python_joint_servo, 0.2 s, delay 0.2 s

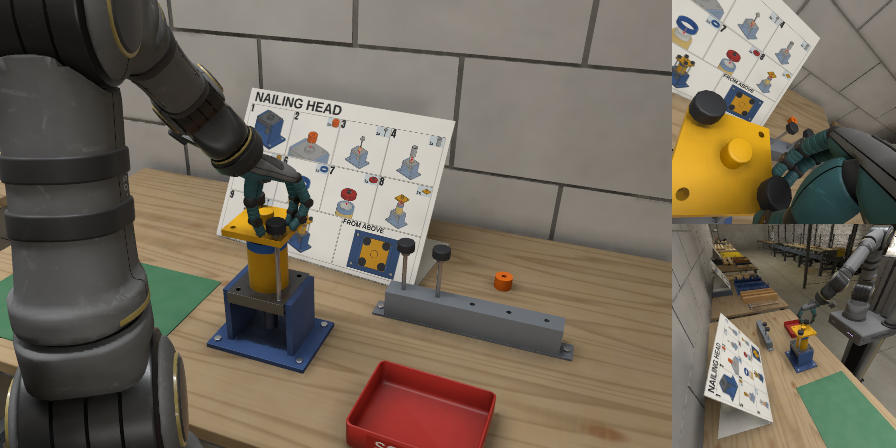R joints -34 5 -12 118 -43 45 86, 462 77 220, -1 1 -100, 81 -59 -1, 31, tips 13 17 104, 20 61 105, 5 61 105. Torso joints 568. Base. Camera -174 -268 605, 82 33 -47, 38 -92 0
arm.servo_j([-0.589, 0.084, -0.207, 2.053, -0.755, 0.792, 1.504])
arm.gripper.move(0.031)
arm.move_thumb(0.013, 0.017, 0.104)
arm.move_index(0.020, 0.061, 0.105)
arm.move_middle(0.005, 0.061, 0.105)
torso.move(0.568)
base.move(0.000, 0.000, 0.000)

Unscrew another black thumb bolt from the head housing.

arm.servo_j([-0.656, 0.455, -0.288, 1.572, -0.447, 1.450, 2.146])
